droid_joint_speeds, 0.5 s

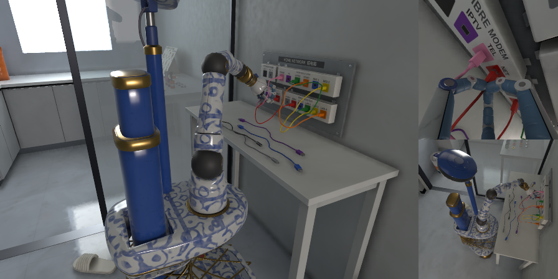R joints -57 20 -12 85 -47 51 136, 567 328 117, 77 -9 -63, 22 -89 40, 1, tips 0 -11 133, 3 2 130, -9 5 133. Torso joints 261. Base. Camera -255 -726 443, 37 84 -39, 91 -41 -1

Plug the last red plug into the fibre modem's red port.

[0.05, 0.05, 0.00, -0.05, 0.03, -0.03, -0.05, 1.00, 0.000, 0.000, 0.000, 0.000, 0.000, 0.000, 0.000, 0.000, 0.000, 0.000, 0.000, 0.000, 0.000]
